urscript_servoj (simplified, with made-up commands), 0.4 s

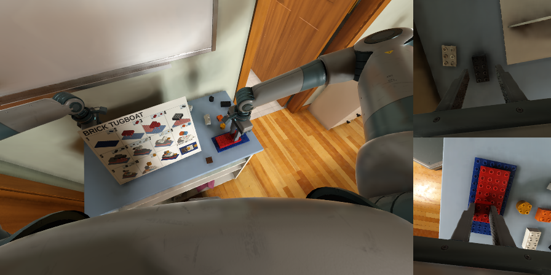R joints 88 35 -124 116 72 -59 -24, 488 -179 64, -1 1 -100, 94 33 0, 30. L joints 66 65 -92 96 77 -67 -39, 540 469 49, 0 -1 -100, -95 -30 0, 56. Torso joints 777. Base. Head -5 61. Camera 121 -5 724, 49 -4 -87, -9 -100 0
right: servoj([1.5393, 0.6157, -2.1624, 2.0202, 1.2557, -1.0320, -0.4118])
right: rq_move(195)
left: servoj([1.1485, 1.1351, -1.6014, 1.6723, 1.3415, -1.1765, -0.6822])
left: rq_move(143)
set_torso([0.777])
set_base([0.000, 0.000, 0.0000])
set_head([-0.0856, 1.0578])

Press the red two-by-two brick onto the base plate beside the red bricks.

right: servoj([1.5456, 0.7015, -2.1858, 1.9334, 1.2926, -0.9935, -0.5522])
right: rq_move(255)
left: servoj([1.1497, 1.1358, -1.6010, 1.6729, 1.3422, -1.1781, -0.6826])
set_base([0.000, 0.000, 0.0002])
